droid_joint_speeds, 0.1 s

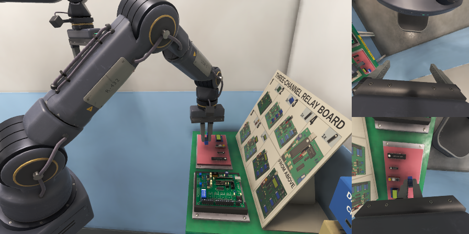R joints 20 40 5 80 -27 57 -37, 530 -369 62, 0 0 -100, -57 82 0, 12. L joints -44 25 1 82 -15 87 47, 377 -16 319, 0 0 -100, 0 100 0, 110. Torso joints 507. Base. Camera -75 -631 460, 76 49 -43, 52 -85 -4

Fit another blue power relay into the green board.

[0.22, -0.44, -0.03, 0.48, 0.05, -0.13, -0.11, 0.91, 0.00, 0.00, 0.00, 0.00, 0.00, 0.00, 0.00, 0.00, 0.000, 0.000, 0.000, 0.00]
